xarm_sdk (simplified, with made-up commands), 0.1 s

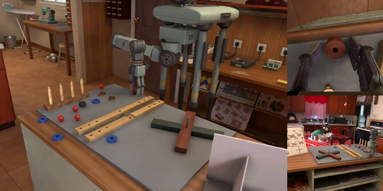R 512 11 36, 0 0 -100, 5 100 0, 58. Base. Camera 1354 914 556, -64 -65 -41, -72 69 4
arm.set_servo_cartesian([512.1, 11.0, 35.6, -179.9, 0.1, 176.9])
arm.set_gripper_position(409)
base.move(0.0, 0.0, 0.0)

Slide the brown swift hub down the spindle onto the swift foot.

arm.set_servo_cartesian([512.1, 10.9, 35.9, -179.9, 0.2, 176.9])
arm.set_gripper_position(125)
base.move(0.0, -0.1, 0.0)
